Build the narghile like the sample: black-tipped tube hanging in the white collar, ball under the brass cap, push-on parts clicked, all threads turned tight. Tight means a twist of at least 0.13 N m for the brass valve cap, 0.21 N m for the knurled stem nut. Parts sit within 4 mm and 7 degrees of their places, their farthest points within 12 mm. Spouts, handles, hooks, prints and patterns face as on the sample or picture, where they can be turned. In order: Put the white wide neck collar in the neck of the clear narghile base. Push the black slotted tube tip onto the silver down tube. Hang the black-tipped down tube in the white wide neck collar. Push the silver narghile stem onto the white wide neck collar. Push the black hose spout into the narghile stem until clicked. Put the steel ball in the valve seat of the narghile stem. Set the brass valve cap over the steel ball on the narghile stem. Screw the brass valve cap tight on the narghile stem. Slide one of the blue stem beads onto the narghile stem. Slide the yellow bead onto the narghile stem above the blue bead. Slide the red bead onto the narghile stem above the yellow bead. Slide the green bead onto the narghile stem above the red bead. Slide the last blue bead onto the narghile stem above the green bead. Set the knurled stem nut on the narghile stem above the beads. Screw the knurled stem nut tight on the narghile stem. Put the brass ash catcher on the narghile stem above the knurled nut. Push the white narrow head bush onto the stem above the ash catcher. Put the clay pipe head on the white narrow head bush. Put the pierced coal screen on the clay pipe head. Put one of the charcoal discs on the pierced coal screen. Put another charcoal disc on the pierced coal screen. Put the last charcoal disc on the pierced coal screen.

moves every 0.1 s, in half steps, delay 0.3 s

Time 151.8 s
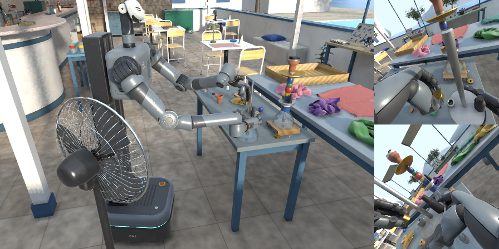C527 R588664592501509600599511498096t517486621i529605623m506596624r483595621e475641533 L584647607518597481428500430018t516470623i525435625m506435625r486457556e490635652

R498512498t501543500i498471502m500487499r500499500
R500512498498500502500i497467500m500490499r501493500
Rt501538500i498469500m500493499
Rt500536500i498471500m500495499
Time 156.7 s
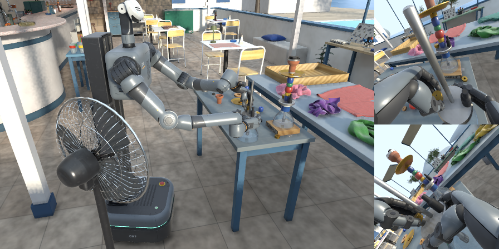C527 R588665592500509600599511499080t516496624i528600624m506585624r484587621e476641533 L586654601518596481427500431023t516475624i525436625m506435625r487460567e493631653

L506500504498604500500t501480494i499509497m500509497r500500497
L508498502498592500500t500485496i499507498m500507498
L506498502498556498500t500495499i500502500m500502499r500500501
Rt498518502i499477502 L504498502498512498500t500501500i500499500m500499500
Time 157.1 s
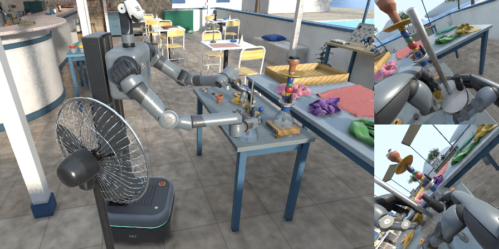C527 R587665592500509600599511499080t516496624i528600624m506585624r484587621e476641533 L585654600502597475400499492019t517471624i525437624m506435624r487460564e492630668

L502498502500464500500t500501500i500498500m500498500
L502500502500424500500t500502500i500498500m500498500
L500502500500402500500t500502500i500498500m500497500
L498502498500394500500t500497500i500499500m500503500r500500502e501520438
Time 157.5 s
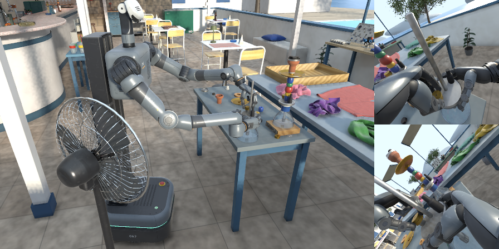C527 R588665592501509600599511498080t516496624i528600624m506585624r484587621e476641533 L585654601491597476406500533021t517473624i525436625m506435625r487460564e494626672

L498504496502396500500t500497500m500505500
L500502496502408500500r500500502
L500502496502444500500t501494499i500502500m500501500
L500502498502488500500t501487497i500505499m500503498r500500498
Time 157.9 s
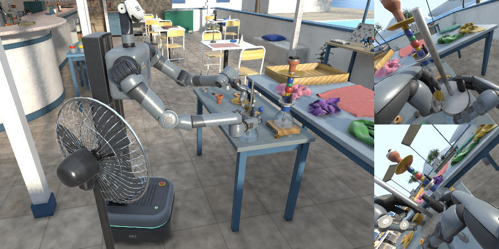C527 R588665592501509600599511498080t516496624i528600624m506585624r484587621e476641533 L586654601508596475406499467026t517475624i525434625m506432625r487460565e492631664

L502502500500538502500t502480494i499509498m500507496r500500497
L506502502500576502500t502479493i499509497m500509495e491500572
L506500504500598500500t502480494i499509497m500510496r500500497
L506500502500606500500r500500497
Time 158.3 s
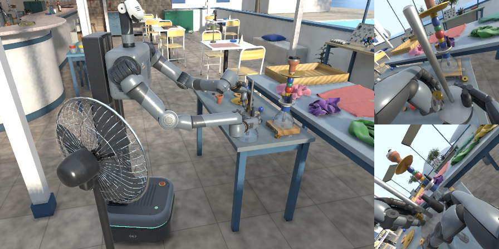C527 R588665592501509600599511498080t516496624i528600624m506585624r484587621e476641533 L585654601518596481427500431021t517473624i525435625m506435625r487460566e493631653

L506500502498604500500
L506498502498592498500t501485496i500506499m500507498
L506498502498556498500t500495499i500502500m500502499r500500501
L504498500498512500500t500501500i500499500m500499500
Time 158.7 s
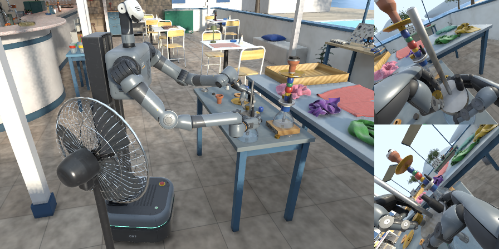C527 R588665592501509600599511498080t516496624i528600624m506585624r484587621e476641533 L585655601501597475400499492019t517472624i525437624m506436624r487459562e492630668

L502500500500464500500t500501500m500498500
L500500500500426500500t500501500i500498500m500498500
L498502500500402500500t500501500i500497500m500497500
Rt499517502i499477502 L498502498500392500500t500497499i500499500m500502500r500500505e501520438
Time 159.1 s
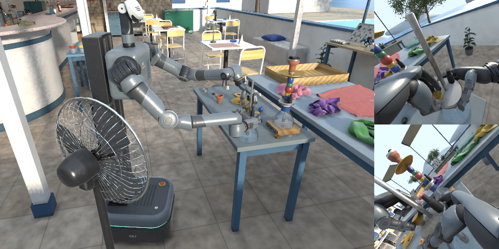C527 R588665592501509600599511498080t516496624i528600624m506585624r484587621e476641533 L585654601491597476406500533021t517473624i525436625m506435624r487460562e494625672

L500504496500396500500m500504500
L500502496502408500500t500498499i500499500r500500504
L500502498502444500500i500499500m500499500r500500501
L500502498502486500500t501491499i500503500m500502499r500500499
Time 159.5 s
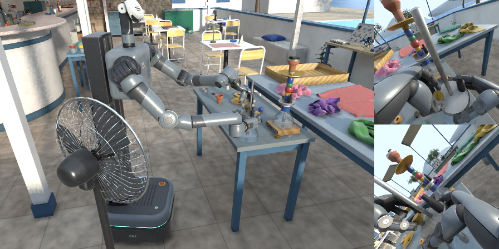C527 R588665592501509600599511498080t516496624i528600624m506585624r484587621e476641533 L586654601508596475406500467025t517475624i525433624m506433624r487460563e492631664

L502502500500536502500t502484496i499507498m500506497r500500497
L504502502500576502500t502482496i499508498m500508497e491502570
L506500504500598500500m500509496r500500497
L506500502500606500500t501482495i500506499m500509497r500500497
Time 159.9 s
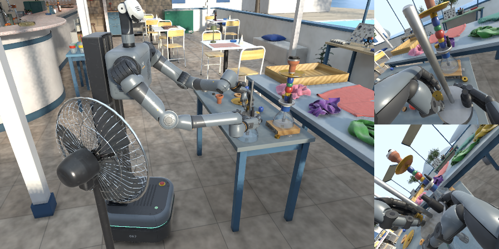C527 R588665592501509600599511498080t516496624i528599624m506584624r484587621e476641533 L586654601518596481427500431023t516474623i525433624m506435624r487460567e494631653

L506500502498604500500r500500497
L506500500498592498500t501486496i500504499m500506498
L506498500498556498500t500495499i500501499m500502499r500500501
L506500502498514500500t500501500i500499500m500499500r500500502
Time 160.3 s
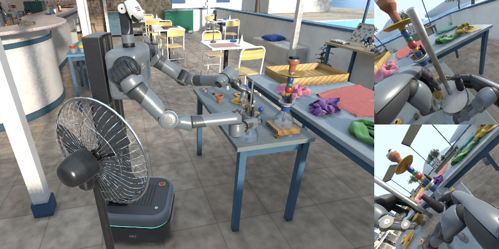C527 R588665592501509600599511498080t516496624i528600624m506584624r484587621e475641533 L585654601504597475402499481019t517472623i525437624m506436624r487460564e492630668

Rt499516503i499479502 L504500500500464500500t500501500i500498500m500498500
L500500500500424500500t500501500i500498500m500498500
Ri499478502 L498502498500402500500t500501500i500497500m500497500e490528460
Rt499523503i498476502m500499500 L500502496500394500500t500498500i500501501m500502501r500500504
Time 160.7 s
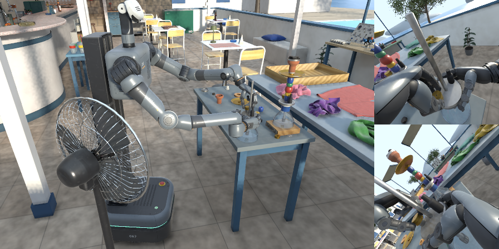C527 R588665592501509600599511498080t516496624i528599624m506584624r484587621e475641533 L585654601491597476406500533021t518473624i525436624m506435624r487460562e494625673

Rt500534503i498470501m500496499 L500504496502396500500i500502501m500504501
Rt500538502i498468500m500494499 L500504496502406500500r500500503
Rt500534502i498469501m500495499 L500502498502442500500t500495499m500501499
Rt500529502i498471501m500496500 L500502498502486500500t501487497i500504498m500504497r500500498
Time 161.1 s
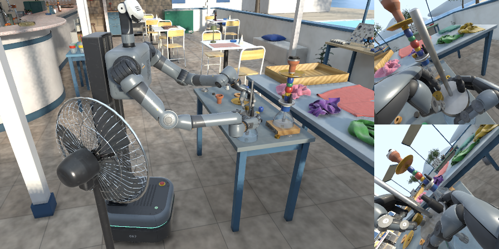C527 R587665592501509600599511498082t516493624i528599624m506584624r484587621e476641533 L586654601508596475405500468026t517475624i525434624m506433624r487460564e492631665

Rt500526502i498472501m500497500 L502502500500536500500t501481495i499507498m500508496r500500497e498500538
Rt500523502i498473501 L504502502500576502500t501483495
Rt500522502i498474501m500498499 L506500504500598500500t501487496i500505498r500500497
Rt500520502i498475501 L506500502498606500500t501485495i500505498r500500497
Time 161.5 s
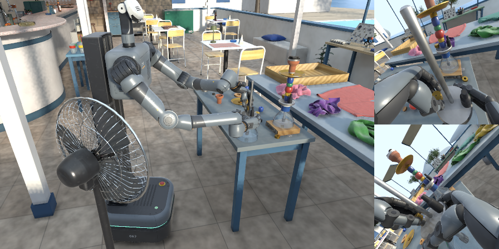C527 R587665592500509600599511499078t516497624i528600624m506583624r484587621e476641533 L586654601518597481428500431022t517473624i525436625m506434625r487460567e494631653

Rt500519503i498476502m500499500 L506500502498604500500t501482495i500506498m500509497
Rt500518502i499478501m500500501 L508498502498592498500t501486496i500504499m500507498
Rt500517503i499479502 L508498502498554498500t500495499i500501500m500502499r500500501
Rt500520503i498477502 L506498502498518500500t500501500i500499500m500499500
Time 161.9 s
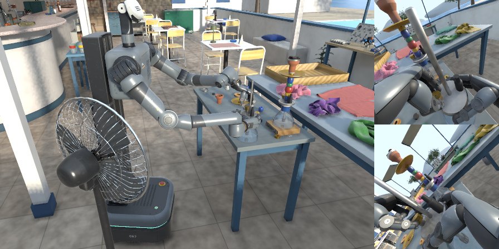C527 R587665592501509600599511498079t516496624i528599624m506583624r484587621e476641533 L585655600501597475400499492018t517472623i525438624m506435624r487460563e492630668

Li500498500m500498500
R500510496500500502500t500521503i498476502m500499499 L504498500500500500500t500501500i500498500m500498500
Rt500523503i498475501m500498499 L504500500t500502500i500497500m500497500
Ri498475501 Lt500503500i500496500m500496500
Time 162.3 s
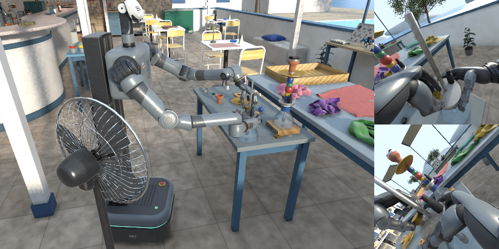C527 R587665592501509600599511498081t516494624i528599624m506584625r484587621e475641533 L585655601491597476406500534020t518473624i525438624m506435624r487460562e494625673

hold
Lt499502499
L500502500500494500500t499501500i500499500r500500501
L498504502500462500500t499500500i500498500r500500502
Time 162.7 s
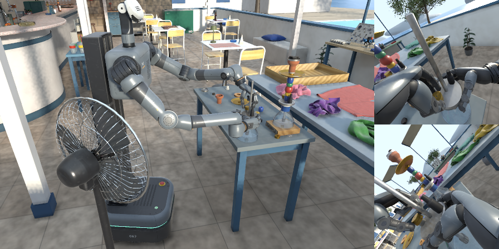C527 R588665592501509600599511498080t516495624i528599624m506584624r484587621e475641533 L586654601491597476406500534027t518476624i525434624m506432624r487460563e494625673

Rt500521503i498476502m500499500 L498504504500428502500i500497500m500499500r500500503
L498504500500406502500i500497501r500500503e492528464
L498502498502396500500t500497500i500501501m500503500
Rt501522503i498475502 L498502498502398500500t500494500i499507500m500505500
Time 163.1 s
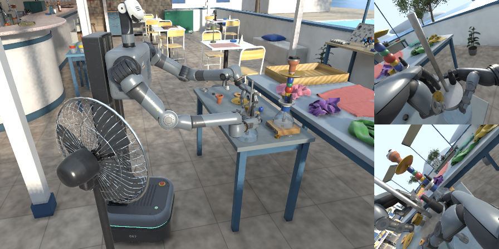C527 R588665592501509600599511498080t516495624i528599624m506583624r484587621e475641533 L586654601494597475403500523030t517478623i525432624m506430624r487460563e493626672

Rt501523503i498474501 L500502498502410500500i499505500
L500502498502446500500t500495500i499506500m500505500
L502502500502486500500t500501500i500504500m500505500
L502502502500534500500t500497499i500502499m500501499e496500536
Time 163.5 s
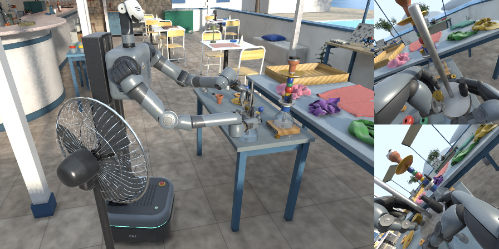C527 R588665592501509600599511498080t516494624i528599624m506584624r484587621e475641533 L585655601512596476412499452027t517475624i525432625m506432624r487460566e492631661

L504502502500574500500t501488497i500504498m500503498r500500498
L504502502500596500500t502480494i500506498m500506497r500500497
L504500502500604500500t502479494i499507498m500507497
L506500502498600498500i499508498m500508497r500500497
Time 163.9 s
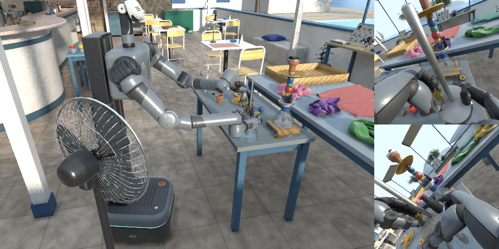C527 R587665592501509600599511498080t516495624i528599624m506584624r484587621e475641533 L586655601515597479419500442022t517475624i525437625m506436625r487460566e493631658

Rt501522503i498476501 L508498502498588498500t501486496i500506498m500506498
L508498502498554500500t500495499i500502499m500502499r500500501
L506498502498512500500t500501500i500499500m500499500e506488508
L502498502500464500500t500501500i500498500m500498500
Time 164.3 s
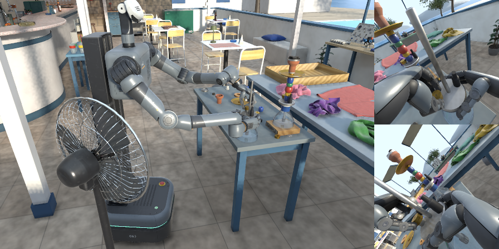C527 R587665592501509600599511498080t516495624i528599624m506583624r484587621e475641533 L585655601497597475401500511019t517472623i525437624m506436624r487460563e492628672

L500500502500428500500t500502500i500498500m500498500
L500504500500406500500t500502500i500498500m500497500
L500504496502396500500t500499500m500502500r500500503
Rt501521503i498476502 L500502496502398500500m500504501
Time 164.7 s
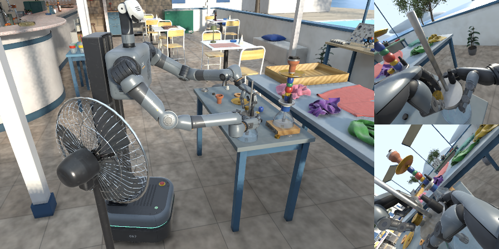C527 R587665592501509600599511498080t516495624i528599624m506583624r484587621e475641533 L585654601494597475403500523023t517474624i525435624m506435624r487460564e493626674

L498502496502410500500t500498500m500504501r500500502e515498423
L500502498502446500500i500499500m500504500
L502502498500488500500t501492498i500502499m500502498r500500499
Rt500522503i498475501 L502502500500534502500t501485497i500506499m500505497r500500497
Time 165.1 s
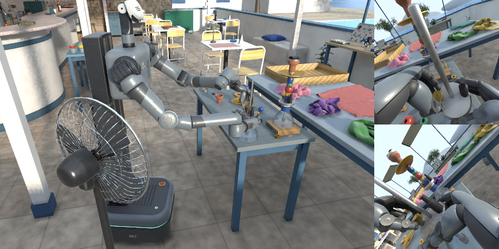C527 R587665592501509600599511498080t516495624i528599624m506584624r484587621e475641533 L586655602512596477412500452025t517476624i525434624m506435624r487460566e493631661

L504502502500572502500t501488497i500504499m500504498
L506500502500596500500i500503500m500505498r500500497
L506500502500604498500t500488497i500503500m500506498r500500497e497478574
L506500502498602498500t501485496i500504499m500507497r500500497
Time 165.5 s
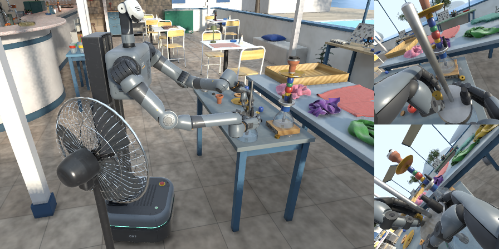C527 R587665592501509600599511498080t516494624i528599624m506583624r484587621e475641533 L585655601515597479419500442021t517473623i525435624m506436624r487460566e493631658

L508500502498590500500t500488497i500503499m500506498
L508500502498554500500t500496499i500501499m500502499r500500501
L506500502498512500500t500501500i500499500m500499500r500500502
L502500502500464500500t500502500i500498500m500498500
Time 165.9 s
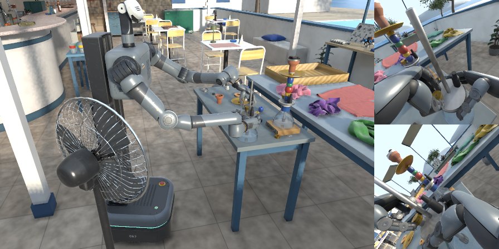C527 R587665592501509600599511498080t516494624i528599624m506583624r484587621e475641533 L585655601497597475401500512020t517472623i525437624m506436624r487459562e493627673

L500500502502426500500t500502500i500497500m500497500
L498502500500406500500t500502500i500497500m500497500
L500502496500396500500t499499500i500500501m500502501r500500504
L500504496500398500500i500502501m500504500
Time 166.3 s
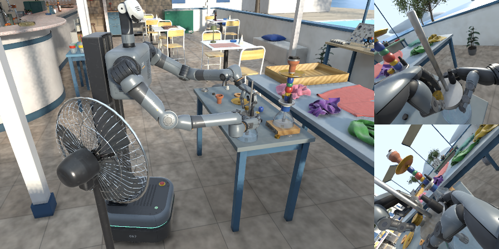C527 R587665592501509600599511498080t516494624i528599624m506583624r484587621e475641533 L585655601494597475403500523023t518475624i525436624m506435624r487460563e493625674

L500504496502410500500e515498423
L500502496502446500500i500505500m500504500
L502502498502488500500t501492498i500502499m500503499r500500499
L504502502500536502500t502485496i500505498m500506497r500500497
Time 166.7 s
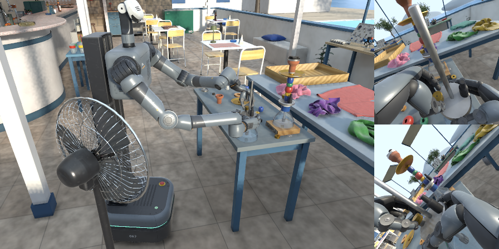C527 R587665592501509600599511498080t516494624i528599624m506583624r484587621e475641533 L585655602512596476412499452025t517476624i525434625m506435625r487460566e492631662

Rt501522503i498477501m499500500 L504502502500574502500t501488498i500502499
L506502502500594500500t501488497i500503499r500500497
L506500502500604500500t500486497i500504499m500507498r500500497e497478572
L506500502500602500500t500484496r500500497
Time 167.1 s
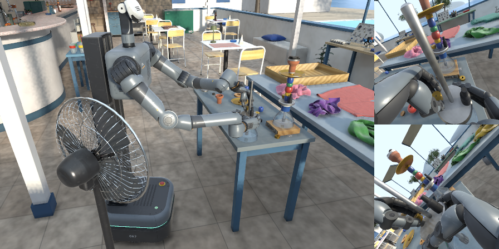C527 R587665592501509600599511498080t516494624i528598624m506583624r484587621e475641533 L585655601515597479419500442020t517474623i525438624m506436625r487460566e493631659

L508500502498588498500t500487497m500506498
Rt501520503i499478502 L508500502498554498500t500496499i500501500m500502499r500500501
L504500502498512500500t500501500i500499500m500500499r500500502
L502500502500464502500t500502500i500499500m500498500
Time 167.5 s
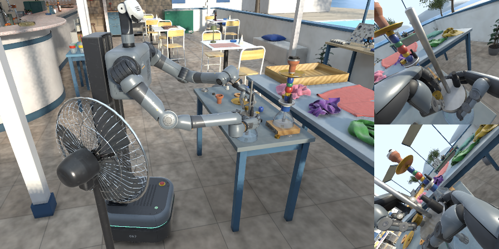C527 R587665592501509600599511498080t516494624i528598624m506583624r484587621e475641533 L585655601496597475401499512019t518473623i525438624m506436624r487459562e493627672

L500502502500428502500t500502500i500498500m500498500
Rt501521503i498476501 L500502500500406500500t500502500i500498500m500497500
L500502498500396500500t499498500m500502501r500500504
L500502496502398500500t499495499i500500501m500501500e511510425
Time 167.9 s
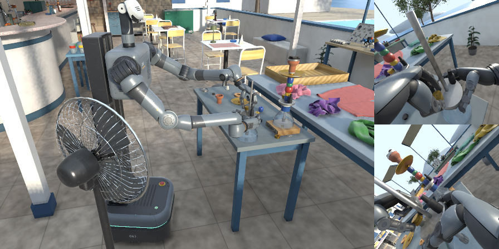C527 R587665592501509600599511498080t517494624i528599624m506584624r484587621e475641533 L585655601494597475403499523023t518475624i525436624m506436624r487459563e494625674

L500504496502410500500t500487497i500504499m500505498r500500501
L500502498502446500500t502480495i499508498m500507497r500500497
L502502500502488500500t502479494i499508497m500507497r500500497
Ri499478501 L504502504500534500500t502481495m500508497r500500497
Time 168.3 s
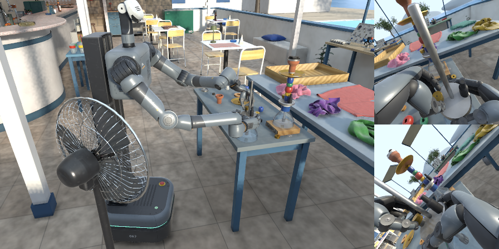C527 R587665592501509600599511498080t516494624i528598624m506584624r484587621e475641533 L585655602510596475408499460025t517477624i525435624m506435625r487460565e493631662

L506502504500574502500i499507498m500509497r500500497
L506500504500596500500e492488580
L506500504500604500500t501482495r500500497
L506500502500602500500r500500497
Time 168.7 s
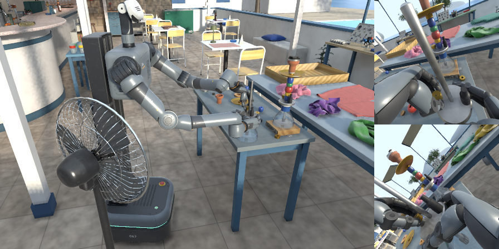C527 R587665592501509600599511498080t517494624i528598624m506583624r484587621e475641533 L585655601515596479419500441019t517472623i525438623m506436624r487460563e493631658

Rt500520503i499478502 L508500502498590498500t500486497i500505499m500506498r500500498
L508500502498554498500t500495499i500502499m500502499r500500501
L506500504t500501500i500499500m500499500r500500502
Li500499500m500498500
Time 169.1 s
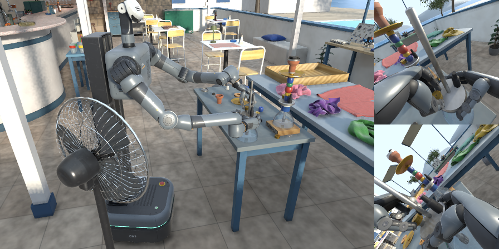C527 R587665592501509600599511498080t517494624i528598624m506584624r484587621e475641533 L585655601496597475401499511019t518472623i525438624m506436624r487459560e493626673

Rt500522503i498477501 Lt499501500i500498500m500498500
Lt500501500i500497500m500497500
Lt500502500i500496500m500497500
Lt500502499m500497500
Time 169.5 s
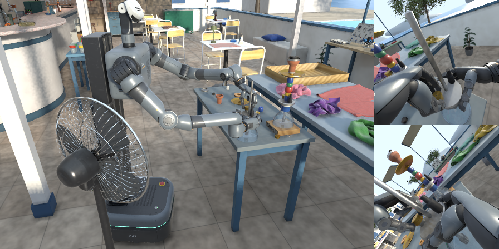C527 R587665592501509600599511498080t516494624i528599624m506584624r484587621e475641533 L585655601491597476406500534022t518475624i525437624m506435624r487460561e494624674

Lt499502499i500499500
L502502498500494502500
Rt501521503 L500502498500464502500t499500500
L496504498500430500500t500499500
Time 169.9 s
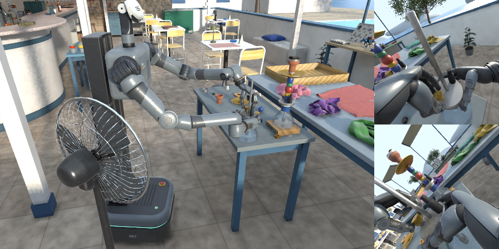C527 R587665592501509600599511498080t516494624i528598624m506583624r484587621e475641533 L585655601492597476406500534028t518477624i525433624m506432624r487459561e494623675

L496504500500408500500i500499500m500499500r500500501
Rt501520503i499479502 L498502498500400500500t500498501i500500501m500502501r500500506
L500502496502402500500t500493501i500503501m500504501e511512429
L500502496502412500500t500490500
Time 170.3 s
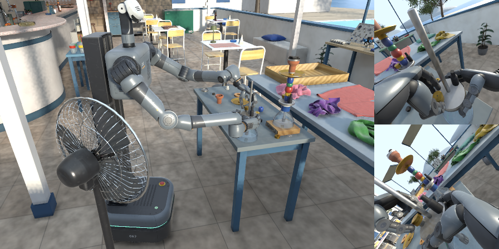C527 R587665592501509600599511498080t516494624i528598624m506583624r484587621e475641533 L585655601498597474400500508029t517478623i525433624m506431624r487459561e493627673

L500502498502446500500t500494500i499505500m500506500
Rt500522503i499478501 L502502500502488500500t500497499i500502499m500501499
L504502504500534500500t501491498i500504499m500505498r500500498
L504502504500572502500t502483495i499507498m500507497r500500497
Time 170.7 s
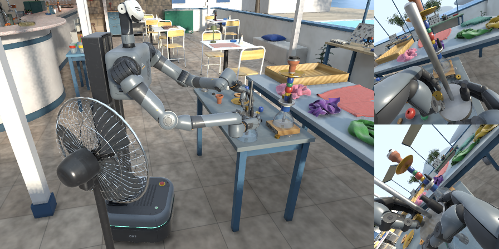C527 R587665592501509600599511498080t517494624i528598624m506583624r484587621e475641533 L585655601515596479419500441023t517474624i525435625m506434625r487460566e494631659

L506502502500594500500t502480493i499508497m500509496e491486576
L506502502500602500500t501480494r500500497
L506500502498598500500t501480494i499509498m500510497r500500497
Rt501520503 L508498502498586500500t500485496i499507499m500507498r500500498
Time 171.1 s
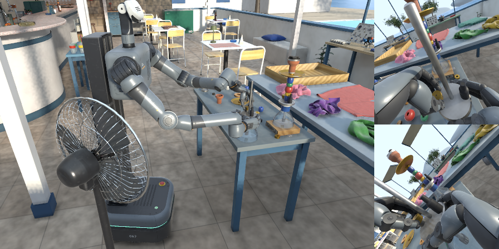C527 R587665592501509600599511498080t516494624i528598624m506583624r484587621e475641533 L585655601511597477410500457020t517473624i525437624m506436624r487459565e493631663

L506498502498552498500t500495499i500502500m500502500r500500501
L504500502498512498500t500501500i500499500m500499500r500500502
L502500502500466500500i500498500m500498500
L500500502500428502500t500501499i500498499m500498499
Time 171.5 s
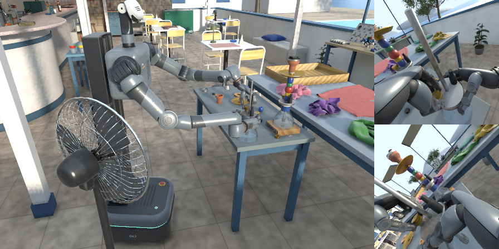C527 R587665592501509600599511498080t516494624i528598624m506583624r484587621e475641533 L585655601492597476404499527019t517472623i525438625m506436624r487459562e494624674

L498502500500408502500t500501499i500498499m500497499
L500504498500400500500t500498500i500501500m500503500r500500503
L500504496502402500500t500500501i500499501e511512429
L500502496502412500500i500498501
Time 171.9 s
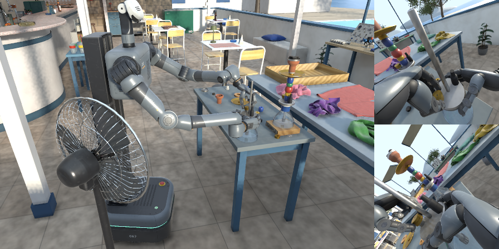C527 R587665592501509600599511498080t516494624i528598624m506583624r484587621e475641533 L585655602498597474400500507023t517475624i525435625m506434624r487459563e493627673

L500500496502446500500t500498500i500501500m500499500
L500502498502488500500t501489498i500505499m500502499r500500499
L502502500500536500500t501483495i499509497m500506497r500500497
L504502502500572502500t500489497i500505498m500505498
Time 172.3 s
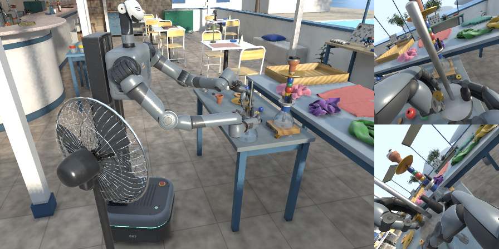C527 R587665592501509600599511498080t517494624i528598624m506583624r484587621e475641533 L585655602514596478415500447024t517476624i525434625m506436625r487459566e494630659

L506502502500594502500t500489497i500505499m500506498r500500497e491486576
L506500502500602500500t501487497i500505499m500507498r500500497
L506500502498598498500t501485496i500506499
L506500502498588498500t501488497i500505499m500506498
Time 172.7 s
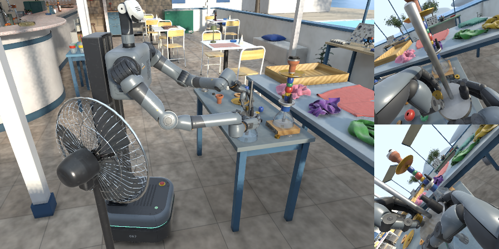C527 R587665592501509600599511498080t516494624i528598624m506583624r484587621e475641533 L585655601511597477410500457020t517472623i525437624m506436624r487459564e493630664

L506500502498554500500t500496499i500501499m500502499r500500501
L504500502498512500500t500501500i500499500m500499500
L502500502500466500500t500502500i500498500m500498500
Rt500519503i499479502 L500500502500428502500t500502500i500498500m500498500r500500501
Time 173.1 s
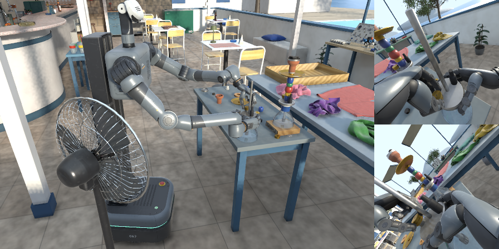C527 R587665592501509600599511498080t516494624i528598624m506583624r484587621e475641533 L585655601493597475404500527019t517473623i525437624m506436624r487459561e494624675

L498502498500408502500t500502500i500498500m500497500
L498504496502400500500t499498500i500499500m500503500r500500504
Rt500521503i499478501 L500504496502402500500t499498500m500504500e511512427
L500502496502412500500
